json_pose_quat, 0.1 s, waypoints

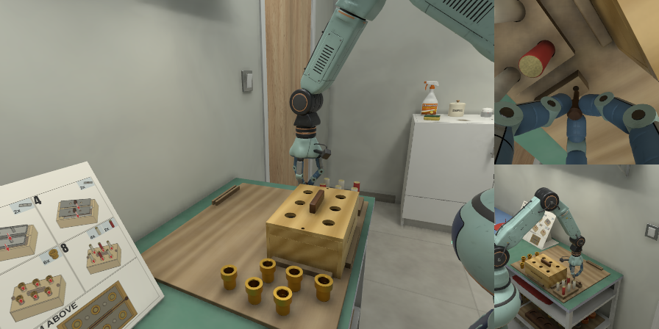R 483 25 80, 0 0 -100, 75 66 0, 8, tips 0 -14 146, 9 5 146, -10 6 146. Base. Camera 42 701 399, 68 -66 -30, -71 -71 -5
{"arm": {"position": [0.483, 0.025, 0.080], "rotation": [0.001, 0.410, 0.912, 0.000], "gripper": 0.008, "thumb": [0.000, -0.014, 0.146], "index": [0.009, 0.005, 0.146], "middle": [-0.010, 0.006, 0.146]}, "base": [0.000, 0.000, 0.000]}

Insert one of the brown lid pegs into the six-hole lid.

{"arm": {"position": [0.456, 0.067, 0.150], "rotation": [0.000, 0.410, 0.912, 0.000], "gripper": 0.000, "thumb": [0.000, -0.001, 0.139], "index": [-0.006, -0.004, 0.136], "middle": [0.005, -0.003, 0.136]}}
